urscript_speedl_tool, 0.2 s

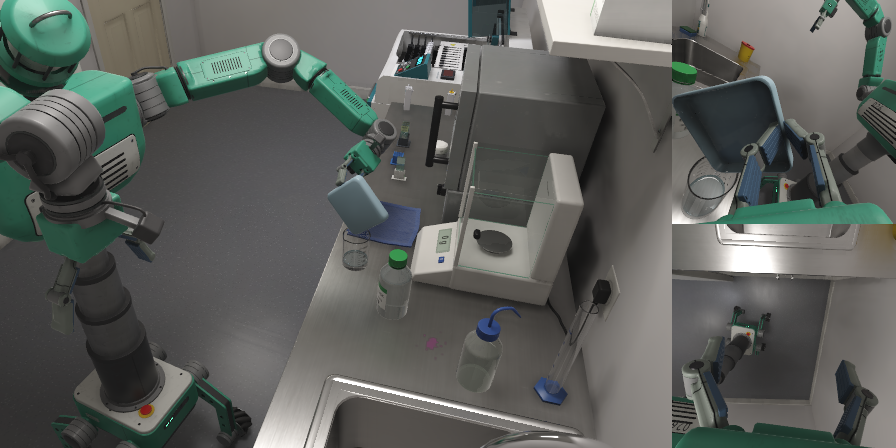R -274 460 452, 0 100 0, -42 0 -91, 116. L 31 668 1025, -45 12 -88, -68 -69 25, 3. Base. Camera 897, 1 61 79, 100 -2 0

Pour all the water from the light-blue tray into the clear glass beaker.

speedl(in_tool([0.000, 0.000, 0.000, 0.00, 0.00, 0.00]), a=5) # right
rq_move(0) # right
speedl(in_tool([0.004, 0.001, 0.010, 0.00, 0.00, 0.00]), a=5) # left
rq_move(255) # left
set_base([0.000, 0.000, 0.00])
